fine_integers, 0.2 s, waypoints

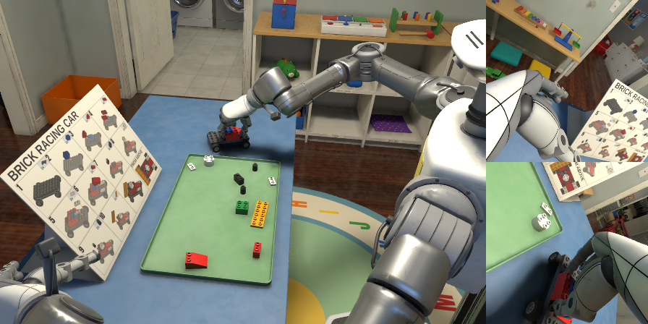R 696 -154 812, 26 -29 -92, 73 68 0, 27, tips 14 20 134, 16 78 135, 7 49 68, -11 46 60. L 536 579 995, 47 -79 -40, -77 -58 26, 104, tips 9 10 133, 25 -112 135, 6 -113 135, -11 -113 131. Camera 88 778 1459, 43 -71 -56, -85 -53 2
69606,-15362,81226,11021,25342,-2322,2680,1366,2049,13382,1602,7810,13528,672,4888,6750,-1079,4621,6006,53592,57881,99535,20274,-8007,11299,10370,877,990,13309,2491,-11245,13485,648,-11255,13531,-1139,-11325,13129

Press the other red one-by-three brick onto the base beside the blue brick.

69621,-15410,80828,11039,25423,-2392,1213,1163,4588,12792,1951,5305,12904,674,4806,6811,-1077,4592,5985,53665,57867,99518,20282,-8014,11295,10370,877,986,13311,2493,-11248,13484,648,-11251,13532,-1140,-11325,13128
